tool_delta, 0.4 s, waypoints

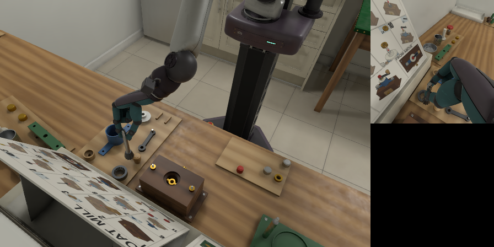R -146 525 434, -17 89 -43, -93 0 37, 2, tips 14 34 124, 16 55 126, 6 45 63, -10 42 56, -22 42 51. Base. Camera 730, 2 74 67, 100 -3 0

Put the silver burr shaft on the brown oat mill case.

R507375491500500500498t502512496i502487495m500500500r500500500l500500500 B500500500
